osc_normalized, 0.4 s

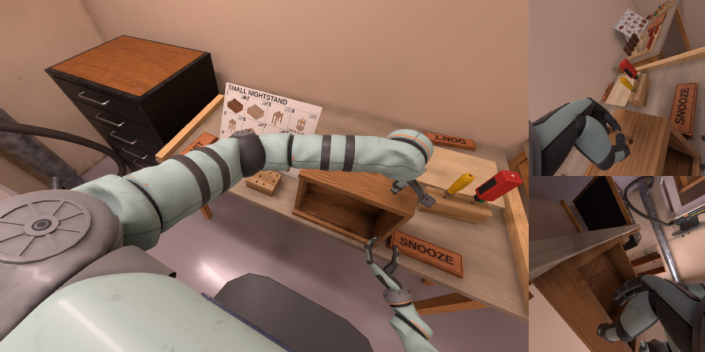R 428 -174 820, 96 2 28, -3 100 2, 42, tips 13 12 105, 17 67 106, 3 67 106. L 502 -130 993, 3 -5 -100, -87 49 -5, 0, tips 15 -29 90, 16 -45 92, 6 -36 59. Base. Head 27 50. Camera 89 34 1440, 53 29 -80, 45 -89 -3

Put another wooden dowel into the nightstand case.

[0.000, 0.000, 0.000, 0.000, 0.000, 0.000, -0.05, 0.000, 0.000, 0.000, 0.000, 0.000, 0.000, 0.000, 0.000, 0.000, -0.003, 0.005, -0.005, 0.000, 0.000, 0.000, 1.00, 0.000, 0.000, 0.000, 0.000, 0.000, 0.000, 0.000, 0.000, 0.000, 0.000, 0.000, 0.000, 0.000, 0.000]
